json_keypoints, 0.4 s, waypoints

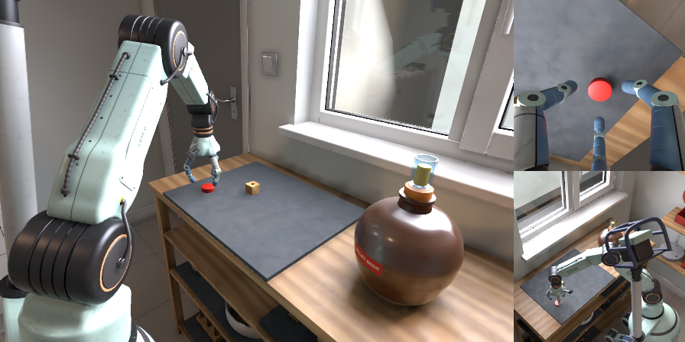R 397 366 60, 1 0 -100, 0 100 0, 75, tips 0 -45 147, 39 23 147, -39 23 146. Base. Camera -66 -428 497, 59 69 -42, 76 -65 0
{"arm": {"points": [396.8, 366.3, 179.9, 397.6, 318.8, 60.0, 397.3, 413.5, 59.8], "thumb": [0.0, -45.2, 146.6], "index": [39.4, 23.0, 146.5], "middle": [-39.1, 22.7, 146.4]}, "base": [0.0, 0.0, 0.000]}

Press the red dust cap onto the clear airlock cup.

{"arm": {"points": [397.1, 367.8, 169.9, 398.9, 325.5, 50.0, 398.6, 409.9, 49.8], "thumb": [0.0, -40.2, 146.6], "index": [35.4, 20.0, 146.5], "middle": [-35.1, 19.7, 146.4]}, "base": [0.0, 0.5, 0.000]}
